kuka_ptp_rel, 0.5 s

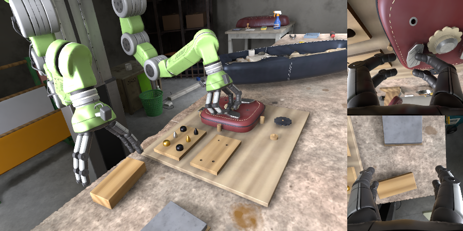R joints 17 -29 75 79 130 134 -152, 481 -321 135, 31 -9 -94, -10 -99 7, 126, tips 18 -74 147, 18 74 147, -18 74 147, -18 -74 147. L joints -8 -4 45 79 139 122 42, 571 118 78, 35 -8 -93, 25 97 1, 35, tips 18 26 136, 18 -25 130, -18 -24 130, -18 24 130. Torso joints 749. Base. Camera 899 -543 472, -59 66 -47, 78 61 -12

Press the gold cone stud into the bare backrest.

R: PTP_REL {A1 0.06, A2 -0.23, A3 0.00, A4 0.26, A5 0.07, A6 -0.04, A7 -0.01}
L: PTP_REL {A1 0.00, A2 0.17, A3 4.78, A4 -0.39, A5 -4.47, A6 7.28, A7 -4.33}
L: GRIP(33.5)
L: SET_thumb({thumb_x 0.0, thumb_y -2.6, thumb_z -5.4})
